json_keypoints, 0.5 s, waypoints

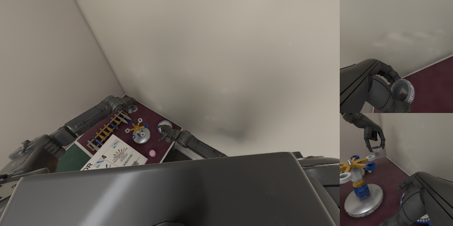R 359 42 86, -6 69 -72, 100 9 0, 49, tips 13 -2 105, 12 82 106, 6 37 63, -9 34 56, -18 33 50. L 537 204 137, 0 0 -100, -94 34 0, 39, tips 13 -9 104, 20 -61 106, 5 -60 105, -8 -33 49, -18 -33 44. Base. Head -5 61. Camera 118 -4 782, 48 -4 -87, -9 -100 0
{"right": {"points": [366.3, -40.4, 173.1, 324.4, 39.2, 86.6, 392.7, 45.3, 86.3], "thumb": [12.8, -2.2, 104.8], "index": [12.4, 81.5, 105.6], "middle": [5.6, 36.5, 62.6], "ring": [-8.6, 33.5, 55.8], "little": [-17.7, 32.8, 50.4]}, "left": {"points": [536.3, 204.1, 257.2, 509.1, 213.7, 137.1, 564.2, 194.0, 137.3], "thumb": [12.8, -9.1, 104.5], "index": [19.9, -60.8, 105.7], "middle": [5.4, -59.7, 105.2], "ring": [-7.8, -33.4, 49.2], "little": [-17.6, -33.2, 44.2]}, "base": [0.0, 0.0, 0.000], "head": [-0.086, 1.064]}

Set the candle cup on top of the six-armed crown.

{"right": {"points": [398.1, 17.1, 141.2, 356.4, 105.6, 63.7, 424.5, 111.3, 63.8], "thumb": [12.8, -2.1, 104.9], "index": [12.3, 81.6, 105.5], "middle": [5.6, 36.5, 62.3], "ring": [-8.7, 34.1, 55.0], "little": [-17.8, 32.8, 50.0]}, "left": {"points": [426.0, 204.3, 328.6, 404.3, 208.7, 208.7, 447.3, 199.5, 208.6], "thumb": [13.7, -25.4, 102.4], "index": [18.9, -52.5, 104.1], "middle": [5.2, -51.5, 102.8], "ring": [-8.8, -34.4, 48.3], "little": [-17.7, -34.2, 43.2]}, "base": [0.1, -0.1, 0.000]}
